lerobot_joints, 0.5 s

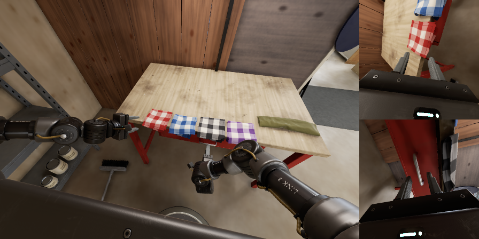R joints 54 -8 -140 70 -62 -101 112, 519 -76 733, 99 -2 -17, 17 0 99, 39. L joints 68 71 -107 129 -1 -40 5, 498 307 920, 73 -29 -62, -64 2 -77, 50. Torso joints 767. Base. Camera 126 14 1458, 63 12 -77, 18 -98 0
{"right_j1.pos": 54.4, "right_j2.pos": -7.7, "right_j3.pos": -139.7, "right_j4.pos": 69.7, "right_j5.pos": -62.0, "right_j6.pos": -101.2, "right_j7.pos": 112.2, "right_grip.pos": 35, "left_j1.pos": 68.2, "left_j2.pos": 71.1, "left_j3.pos": -107.1, "left_j4.pos": 128.7, "left_j5.pos": -0.7, "left_j6.pos": -39.9, "left_j7.pos": 5.2, "left_grip.pos": 45, "t1.pos": 766.8, "forward.pos": 0.0, "left.pos": 0.0, "turn_left.pos": 0.0}

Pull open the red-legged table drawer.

{"right_j1.pos": 55.2, "right_j2.pos": -8.9, "right_j3.pos": -142.2, "right_j4.pos": 68.2, "right_j5.pos": -61.0, "right_j6.pos": -98.4, "right_j7.pos": 113.0, "right_grip.pos": 35, "left_j1.pos": 68.2, "left_j2.pos": 71.0, "left_j3.pos": -107.1, "left_j4.pos": 128.8, "left_j5.pos": -0.6, "left_j6.pos": -39.9, "left_j7.pos": 5.1, "left_grip.pos": 45, "t1.pos": 766.8, "forward.pos": 0.0, "left.pos": 0.0, "turn_left.pos": 0.0}
